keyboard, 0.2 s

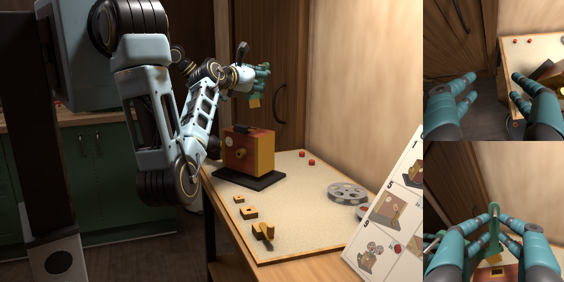R 132 139 996, 66 13 74, 70 26 -67, 11, tips 19 -13 130, 19 15 131, -19 15 131, -19 -13 131. L 12 248 1247, 64 76 7, 11 -1 -99, 57, tips 19 37 131, 19 -37 131, -19 -37 131, -19 37 131. Base. Camera 456, -1 31 95, 100 5 0

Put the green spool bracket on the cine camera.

R> d1 f29 s3 i7 e2 j2 x11 thumb 0 -2 2
